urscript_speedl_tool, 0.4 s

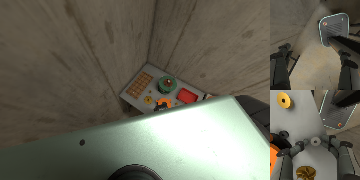R 184 848 150, 0 100 0, -83 0 -55, 35, tips 0 -27 145, 12 26 146, -12 26 147. L -272 813 -106, 0 100 0, 100 0 -4, 126, tips 0 75 146, 12 -74 147, -12 -74 147. Base. Camera 867, 0 90 44, 100 0 0

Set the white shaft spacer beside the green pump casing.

speedl(in_tool([-0.002, -0.004, -0.051, 0.00, 0.00, 0.00]), a=5) # right
rq_move(182) # right
set_thumb([0.000, 0.000, 0.000]) # right
set_index([0.000, 0.000, 0.000]) # right
set_middle([0.000, 0.000, 0.000]) # right
speedl(in_tool([0.000, 0.000, 0.000, 0.00, 0.00, 0.00]), a=5) # left
rq_move(0) # left
set_thumb([0.000, 0.000, 0.000]) # left
set_index([0.000, 0.000, 0.000]) # left
set_middle([0.000, 0.000, 0.000]) # left
set_base([0.000, 0.000, 0.000])
